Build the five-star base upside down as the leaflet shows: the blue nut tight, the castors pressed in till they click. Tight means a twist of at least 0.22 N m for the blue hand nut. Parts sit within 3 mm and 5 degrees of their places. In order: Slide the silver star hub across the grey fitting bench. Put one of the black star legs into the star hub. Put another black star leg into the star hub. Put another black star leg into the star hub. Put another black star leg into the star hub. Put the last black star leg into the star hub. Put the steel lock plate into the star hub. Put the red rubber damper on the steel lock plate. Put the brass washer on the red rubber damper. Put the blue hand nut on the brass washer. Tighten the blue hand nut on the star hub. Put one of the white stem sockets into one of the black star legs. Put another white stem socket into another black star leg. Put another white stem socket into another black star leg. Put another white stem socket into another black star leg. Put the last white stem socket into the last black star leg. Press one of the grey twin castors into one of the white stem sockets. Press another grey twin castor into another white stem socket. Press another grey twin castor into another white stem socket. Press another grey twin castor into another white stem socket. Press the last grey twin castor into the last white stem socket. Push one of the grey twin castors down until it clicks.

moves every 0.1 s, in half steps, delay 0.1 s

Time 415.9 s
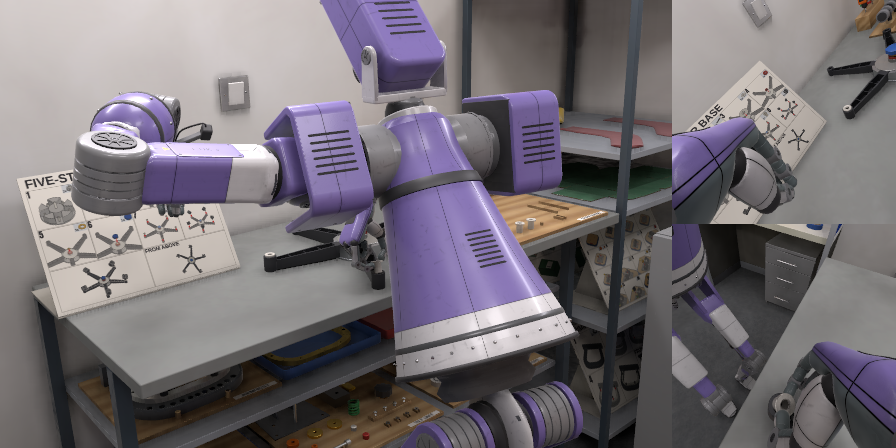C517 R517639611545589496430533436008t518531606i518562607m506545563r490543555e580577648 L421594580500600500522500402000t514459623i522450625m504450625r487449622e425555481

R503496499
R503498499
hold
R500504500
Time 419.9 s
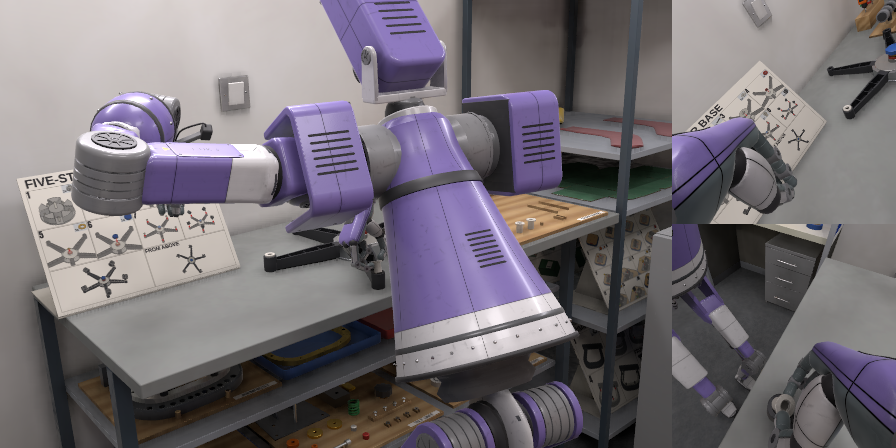C517 R516639611545589496430533436008t517530607i518562608m506546563r490543556e580577648 L421594580500600500522500402000t514459623i522450625m504450625r487449622e425555481

R499504502
R500504500
R500504500
R500504500
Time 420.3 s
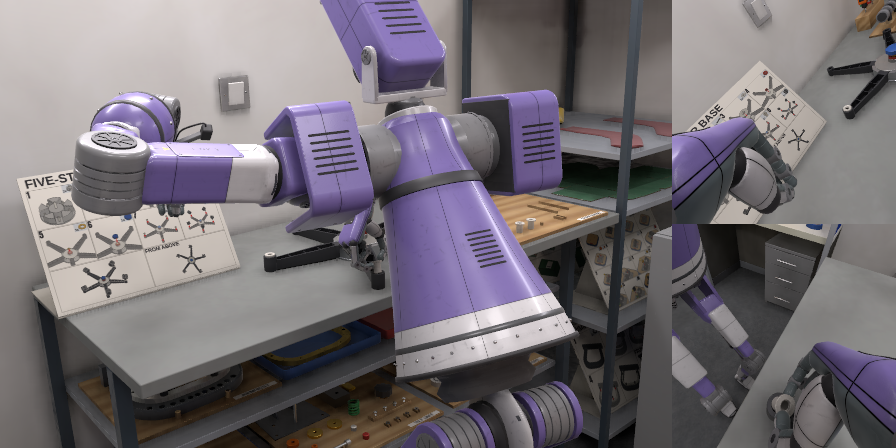C517 R516639611545589497430533436008t517530607i518562607m506546563r490543556e580578648 L421594580500600500522500402000t514459623i522450625m504450625r487449622e425555481

R500504500
hold
R501504498
R500506500
hold
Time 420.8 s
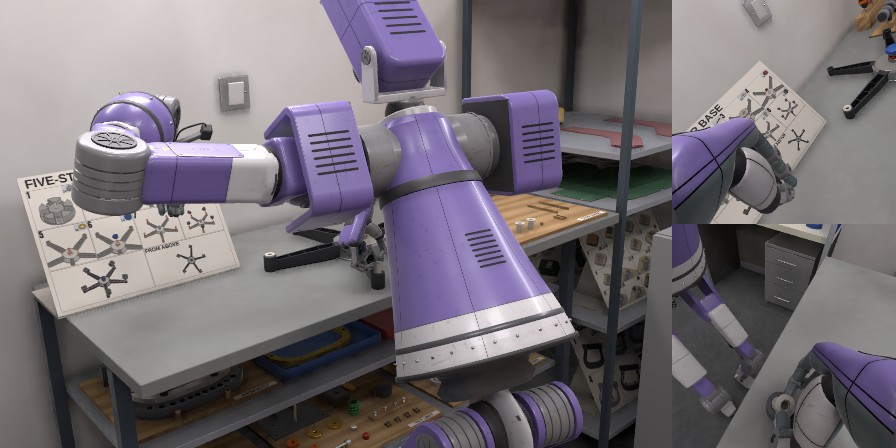C517 R516640612545589497430533436008t517530607i518562607m506546563r490543556e580578648 L421594580500600500522500402000t514459623i522450625m504450625r487449622e425555481

R500504500
hold
hold
R500504500498498499500
hold
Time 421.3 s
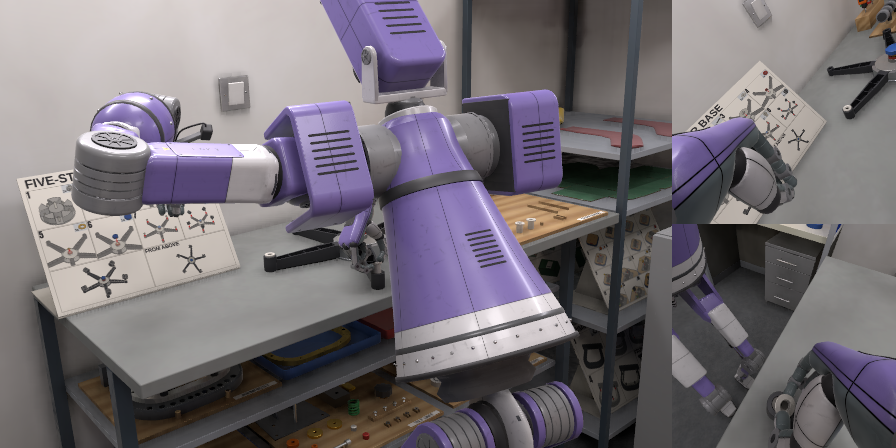C517 R516640612545589497430533436008t517530607i518562607m506546563r490543556e580578648 L421594579500600500522500402000t514459623i522450625m504450625r487449622e425555481

R500502500
R500500500
hold
hold
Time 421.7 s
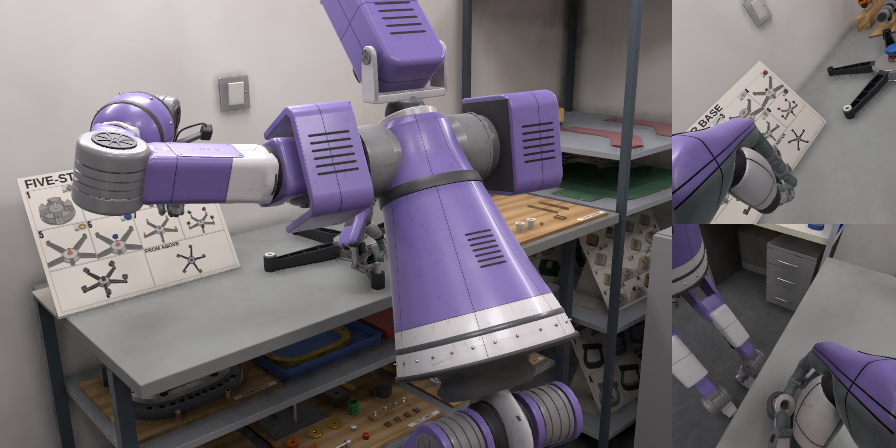C517 R516640612546589496431533435008t518530607i518562607m506546563r490543556e580578648 L421594579500600500522500402000t514459623i522450625m504450625r487449622e425555481

hold
hold
R500492500
R500486500
R500482500
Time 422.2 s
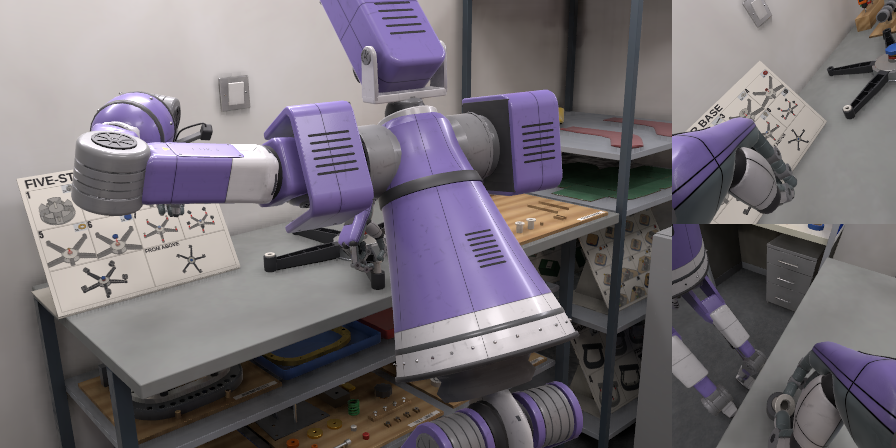C517 R516639612546589496431533435008t518530607i518562607m506546563r490543556e580578648 L421594580500600500522500402000t514459623i522450625m504450625r487449622e425555481

R500486500
R500492500
hold
hold
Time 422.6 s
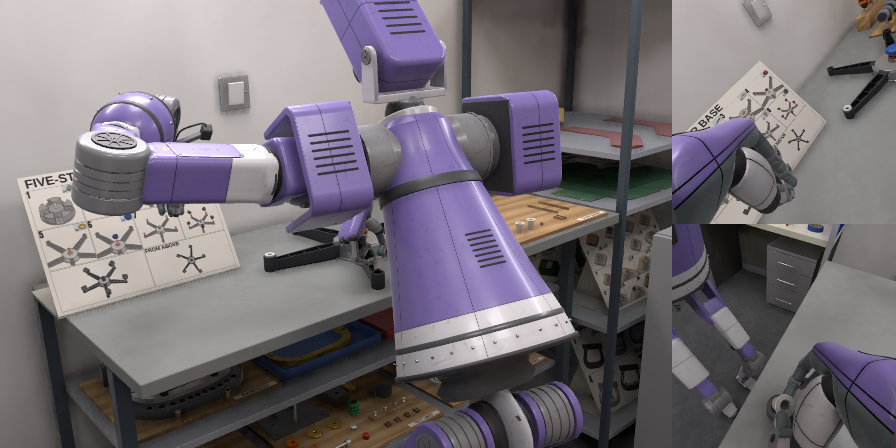C517 R516636611546589496431533435008t518530607i518562607m506546563r490543556e580577648 L421594580500600500522500402000t514459623i522450625m504450625r487449622e425555481

hold
R501498498509500504500
R502498496521500507500
R502498494525500508500
R502500494525500508500
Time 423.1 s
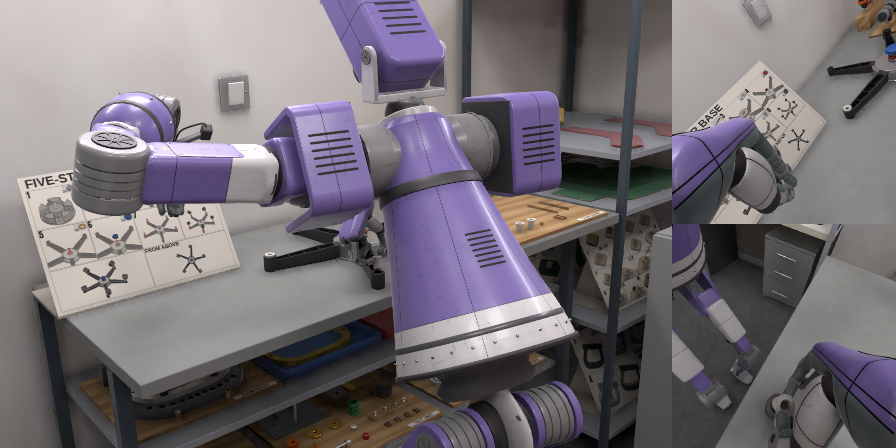C517 R516636611542590507430537439008t518530607i518562607m506546563r490543556e580575648 L421594579500600500522500402000t514459623i522450625m504450625r487449622e425555481

R502500496521500507500
R500500496515498506500
R497500492511496505500e498564490
R500500496514498504500e505640472
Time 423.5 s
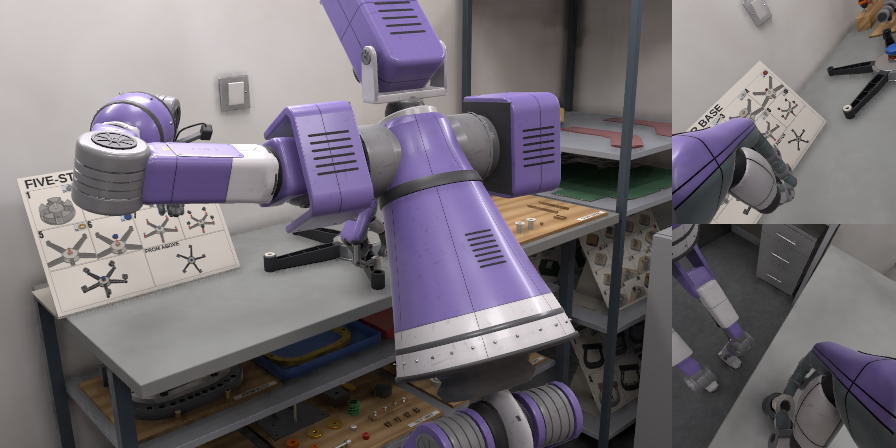C517 R516636611538591517429541443008t518530607i518562607m506546563r490543556e580573648 L421594579500600500522500402000t514459623i522450625m504450625r487449622e425555481

R506502501517502505500e504662454
R507502503521504507500e496622453
R503500499516502504500e492570468
R501500498508500501500
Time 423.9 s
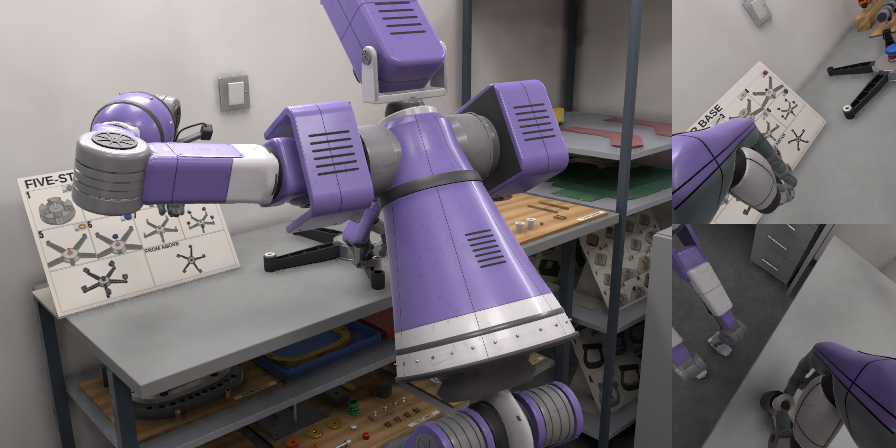C517 R516636611534590527426544449008t517530607i518562607m506546563r490543556e581600641 L421594580500600500522500402000t514459623i522450625m504450625r487449622e425555481

hold
hold
R500500500
R500504500
R500508500
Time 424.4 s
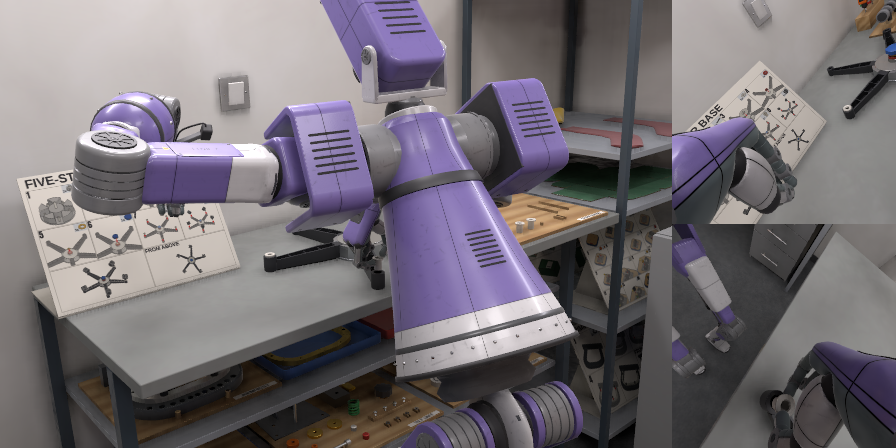C517 R516636611534589529426545450008t518530607i518562607m506546563r490543556e580603639 L421594580500600500522500402000t514459623i522450625m504450625r487449622e425555481

R500510500
R500508500
R500508500
R500510500
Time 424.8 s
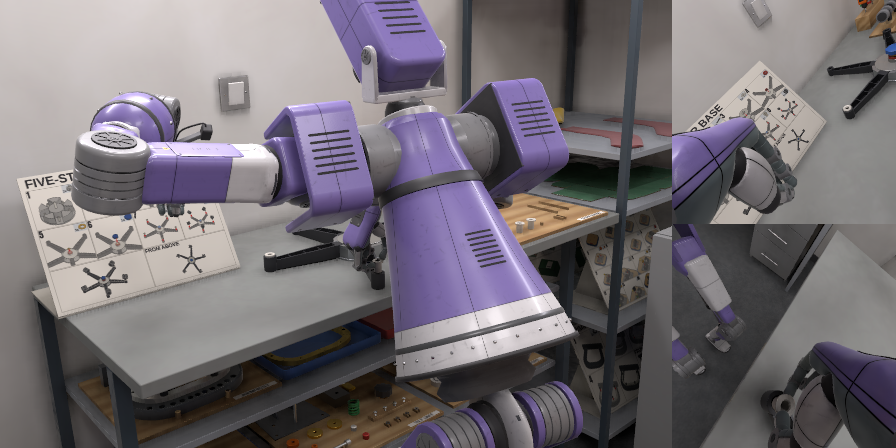C517 R516638611534589529426545450008t518530607i518562607m506546563r490543556e581604639 L421594580500600500522500402000t514459623i522450625m504450625r487449622e425555481

R500510500
R500508500
R500508500
R500508500
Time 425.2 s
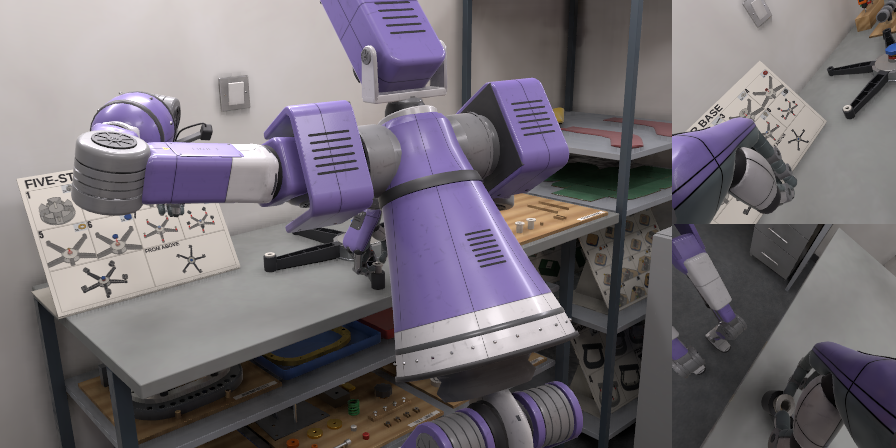C517 R516640611534589529426545450008t518530607i518562607m506546563r490543556e581605638 L421594580500600500522500402000t514459623i522450625m504450625r487449622e425555481

hold
hold
Ri500497500
Rt500501499i500499500
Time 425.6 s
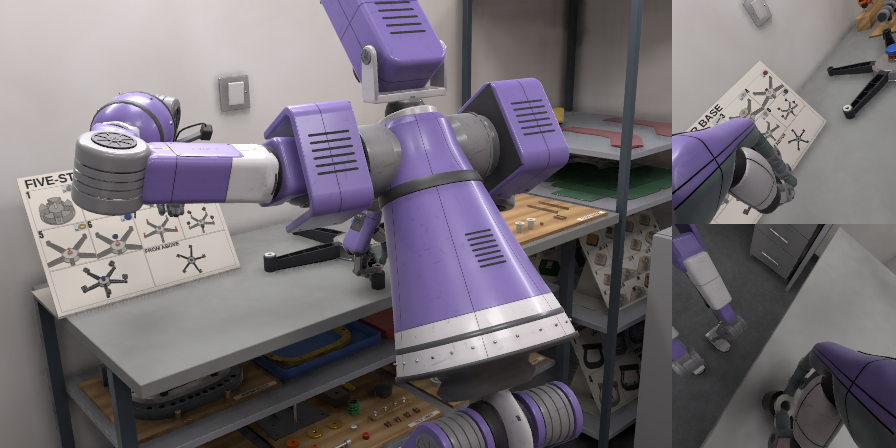C517 R516640611534589529426545450008t518530607i518562607m506546563r490543556e582605638 L421594579500600500522500402000t514459623i522450625m504450625r487449622e425555481

Rt500499500i500501500
Rt500498500
Rt500498500i500502500
Rt500497500i500504500
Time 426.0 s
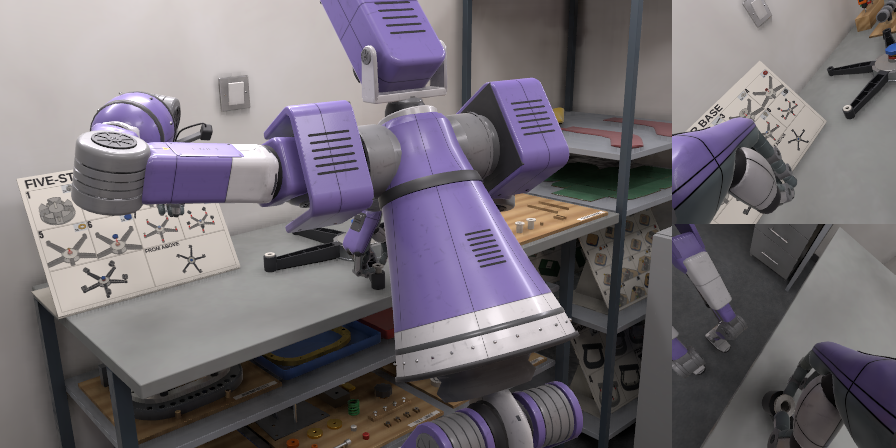C517 R516641611534589529426545450009t518529607i518562607m506546563r490543556e582605638 L421594579500600500522500402000t514459623i522450625m504450625r487449622e425555481

Rt499495500i499507501m500500501r500499501
Rt499494500i498510501m500499505r500498504
Ri498510501m500498507r500499505
Ri498508501m500498508r500499505
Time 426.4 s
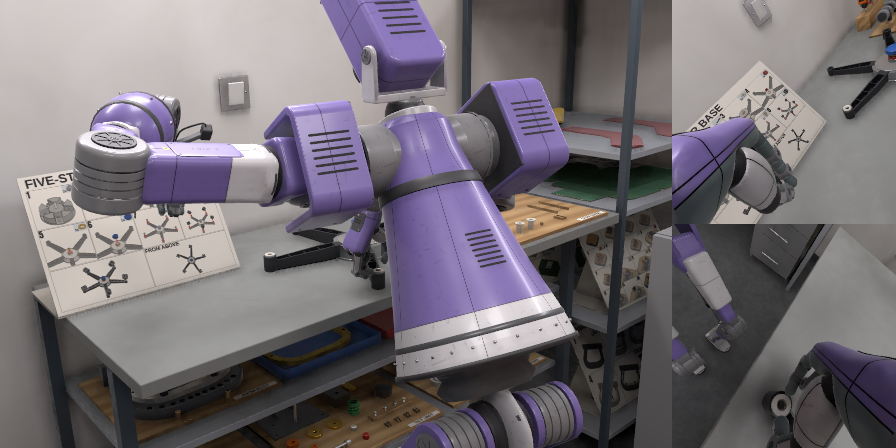C517 R516641611534589529426545450017t517524607i518568606m506545565r490542558e582605638 L421594579500600500522500402000t514459623i522450625m504450625r487449622e425555481

Ri500502501m500500505r500499505
Ri500498500m500500504r500499504
R500498500i500497500r500499503
hold
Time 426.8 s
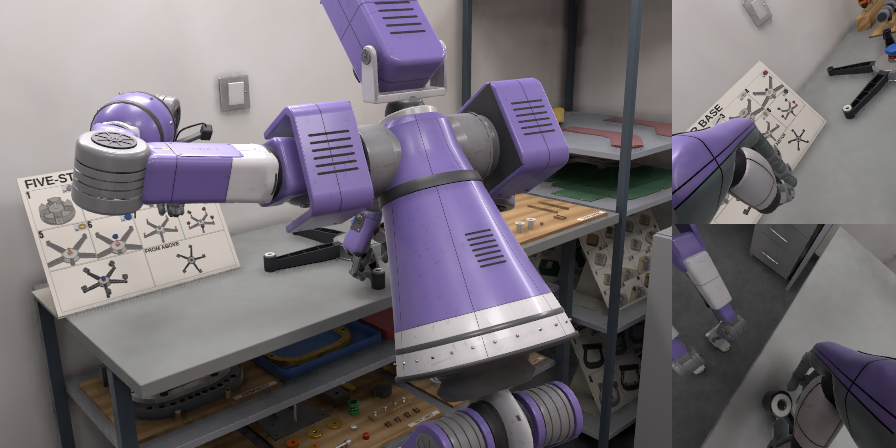C517 R516641611534589529426545450022t517522607i516574608m506544573r490541564e582605638 L421594580500600500522500402000t514459623i522450625m504450625r487449622e425555481

Ri500499500
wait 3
R500496500
R500484500
R504470502
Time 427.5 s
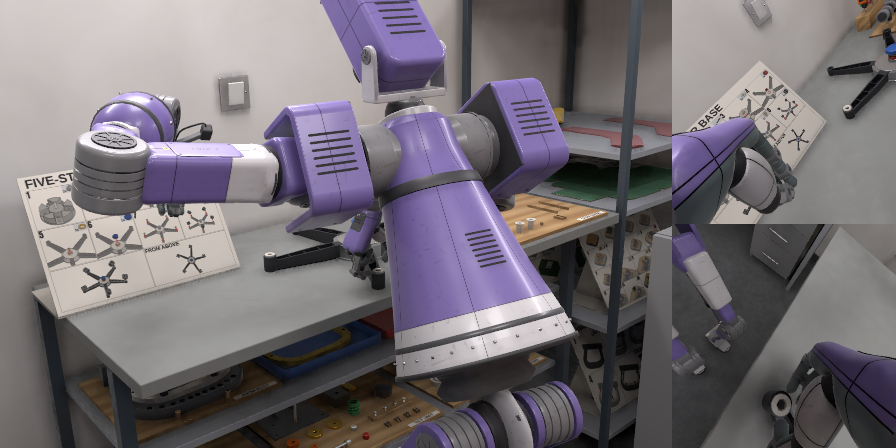C517 R516640611534589529426545450021t516522607i517572608m506543574r490540566e582605638 L421594580500600500522500402000t514459623i522450625m504450625r487449622e425555481

R516462513499504502500
R533462529497508503500
R556476548493512506500
R576488563492516509500
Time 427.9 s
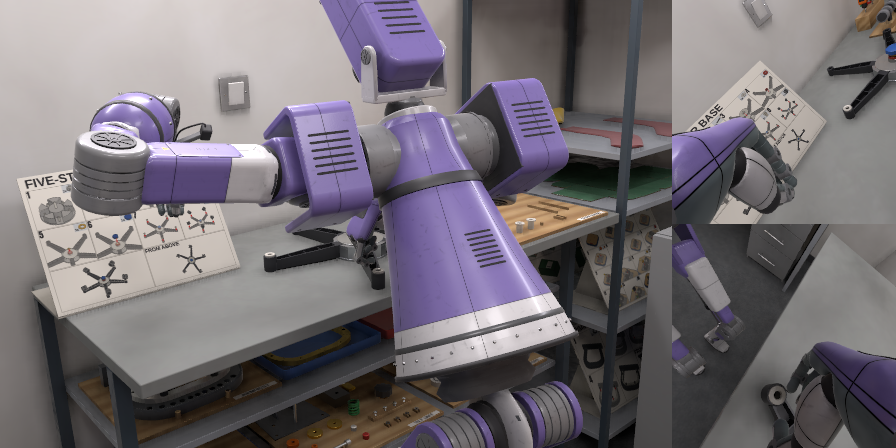C517 R521632615533590527423543452021t517522607i517572608m506543574r490540566e591600639 L421594579500600500522500402000t514459623i522450625m504450625r487449622e425555481

R587498572493518512500
R591500573493518512500
R589500573493518510500e623436446
R588498574493518510500
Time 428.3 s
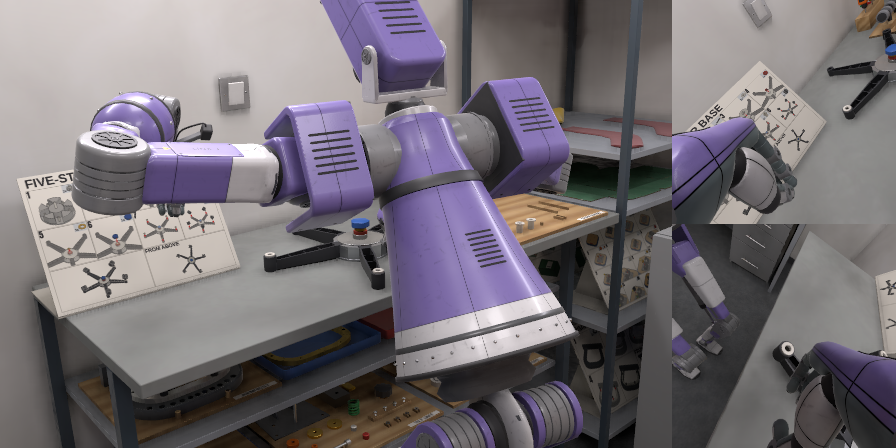C517 R536632627529594518416534459021t517522607i517572608m506543574r490540566e613594632 L421594580500600500522500402000t514459623i522450625m504450625r487449622e425555481

R589498577495520513500
R592500576495520513500
R592500576495518513500
R589500573495518513500
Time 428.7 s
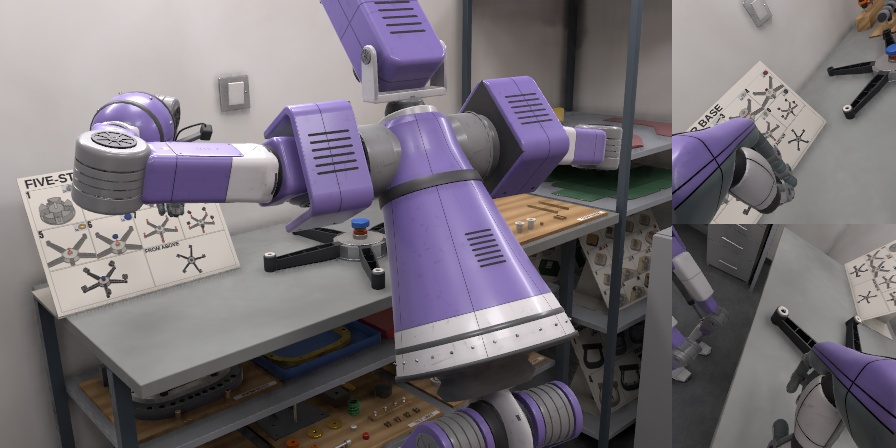C517 R555632643523597510408525470021t517522607i517572608m506543574r490540566e633579620 L421594580500600500522500402000t514459623i522450625m504450625r487449622e425554481

R590500575496520514500
R591500573496518514500
R592500576496518514500
R589500573497518512500
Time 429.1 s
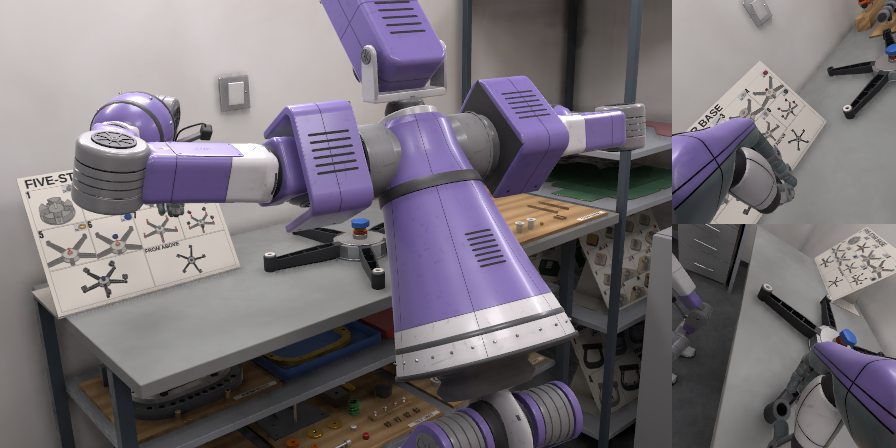C517 R573632658514599504403514482021t517522607i517572608m506543574r490540566e640568612 L421594579500600500522500402000t514459623i522450625m504450625r487449622e425554481

R589500573499518513500
R591500573499518513500
R588500570499518513500
R579502564500516511500
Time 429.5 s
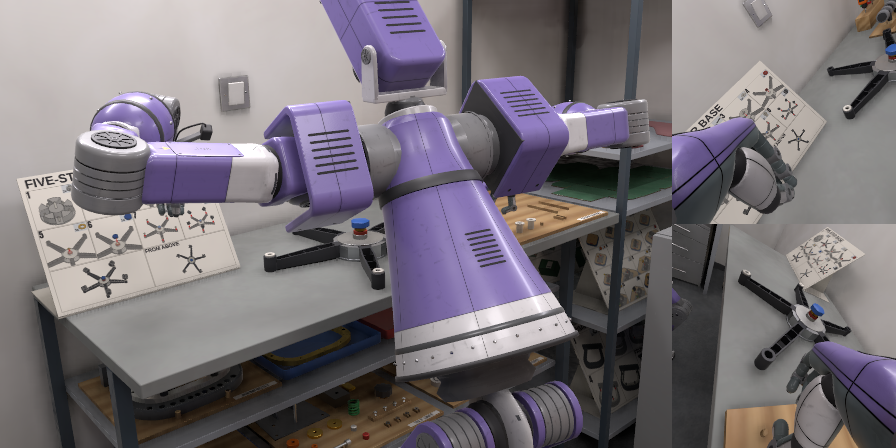C517 R592632674504600501400504494021t517522607i517572608m506543574r490540566e640568612 L421594579500600500522500402000t514459623i522450625m504450625r487449622e425554481

R566500554501514509500
R553500544499512506500
R539500532500510504500
R526502522499506502500
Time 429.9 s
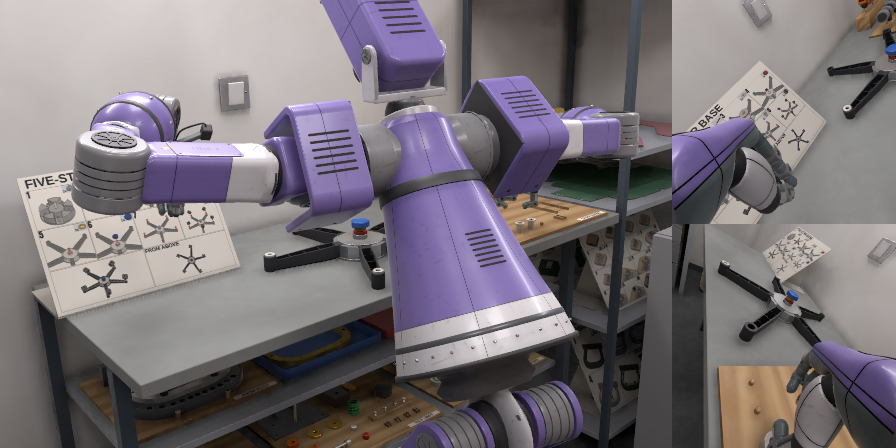C517 R606632685496600500400496505021t517522607i517572608m506543574r490540566e637574616 L421594580500600500522500402000t514459623i522450625m504450625r487449622e425554481

R514502513
R505500504500500500500
R500500500
hold
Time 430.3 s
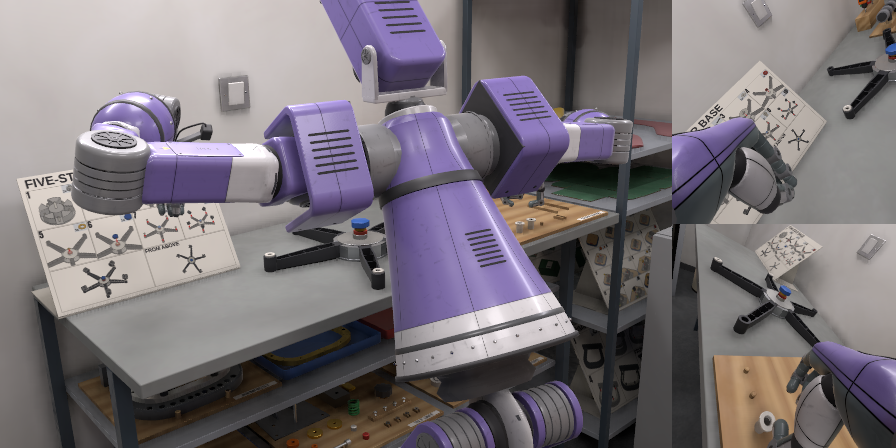C517 R609632688494600500400494507021t517522607i517572608m506543574r490540566e635577618 L421594580500600500522500402000t514459623i522450625m504450625r487449622e425554481

hold
R499510502
R500520504
R500532504
R499536502
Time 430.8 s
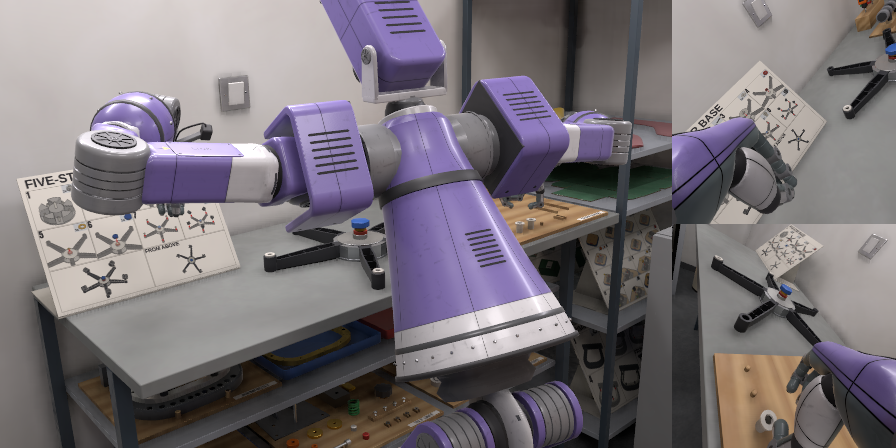C517 R609634689495600500400495507021t517522607i517572608m506543574r490540566e634578619 L421594579500600500522500402000t514459623i522450625m504450625r487449622e425554481

R500536500
R500530500
R500524500
R500518500
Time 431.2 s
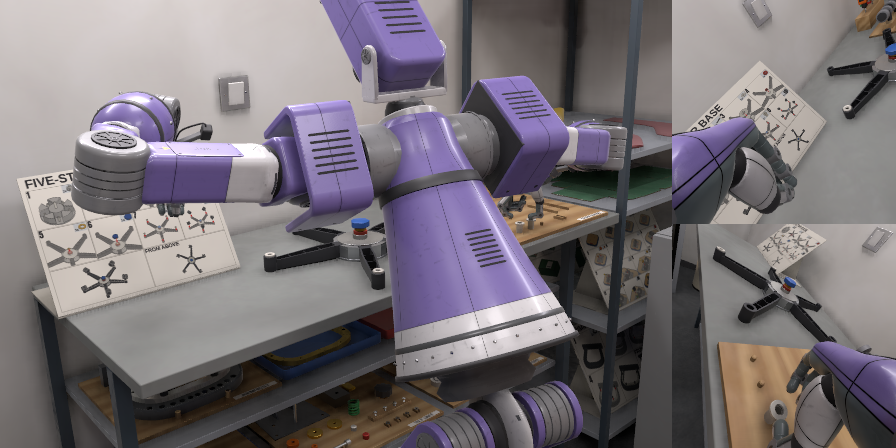C517 R609641689495600500400495507021t517522607i517572608m506543574r490540566e633581620 L421594580500600500522500402000t514459623i522450625m504450625r487449622e425554481

hold
hold
hold
R500500500t501505500i501495500
hold
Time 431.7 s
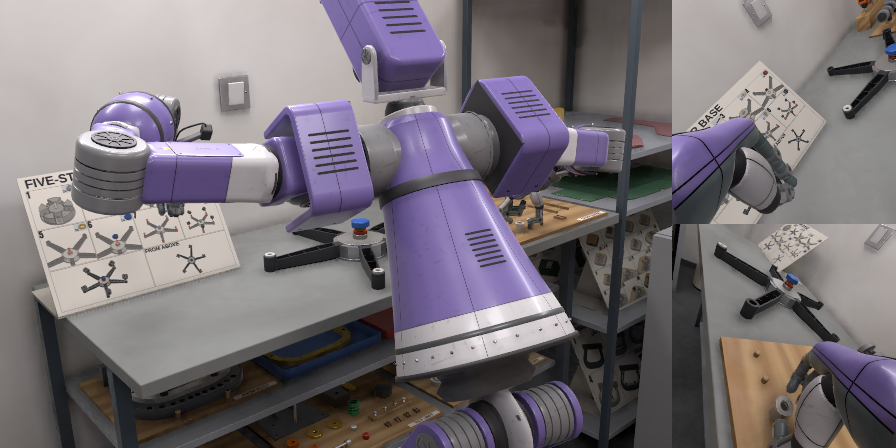C517 R609643689495600500400495507021t517522607i517572608m506543574r490540566e632582620 L421594579500600500522500402000t514459623i522450625m504450625r487449622e425554481

Ri501495500
Ri500495500
Rt500501499i500495500
Rt500502499i500495500
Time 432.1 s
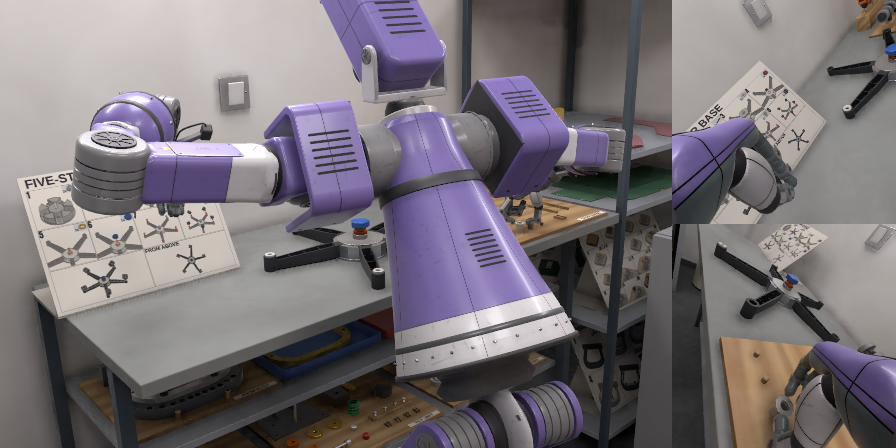C517 R609643689495600500400495507013t517527607i518566608m506543574r490540566e632582620 L421594580500600500522500402000t514459623i522450625m504450625r487449622e425554481

Rt500503500i501495500
Rt500504500i500500499
Rt500500499i500499499
Rt500502498i500496498m500500499r500500499
